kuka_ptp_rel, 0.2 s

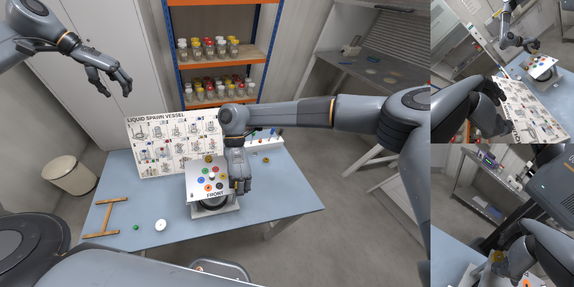R joints 94 36 -102 88 -49 93 42, 377 -22 209, -7 -1 -100, -96 -29 7, 34, tips 17 21 124, 26 72 125, 6 72 125, -13 40 67. L joints 62 95 -58 69 -44 89 102, 524 420 411, 0 0 -100, -33 94 0, 40, tips 16 -18 123, 26 -75 125, 6 -75 125, -13 -40 67. Torso joints 718. Base. Head 10 48. Camera 128 14 671, 66 12 -74, 18 -98 0

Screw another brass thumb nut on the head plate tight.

R: PTP_REL {A1 0.21, A2 -1.54, A3 -0.22, A4 -0.60, A5 -1.92, A6 1.17, A7 -3.26}
R: GRIP(34.5)
L: PTP_REL {A1 0.07, A2 -0.03, A3 0.01, A4 0.08, A5 -0.07, A6 -0.03, A7 0.12}
L: GRIP(40.3)
SET_base({forward 0.0, left 0.0, turn_left -0.04})
